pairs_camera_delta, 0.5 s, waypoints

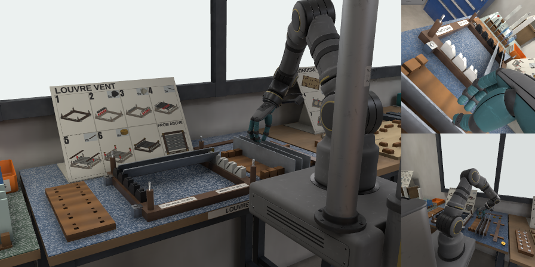R 191 16 1196, 1 97 26, -86 14 -49, 13, tips 12 27 104, 20 52 105, 5 53 105. Base. Camera 421, -1 -96 -26

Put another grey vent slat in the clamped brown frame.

position x=+2 y=+32 z=+12 rotation rx=+0.1 ry=+0.1 rz=-0.1 grip=+1 thumb thumb_x=+0 thumb_y=+0 thumb_z=+0 index index_x=+0 index_y=+0 index_z=+0 | base forward=+0 left=+0 turn_left=+0.0
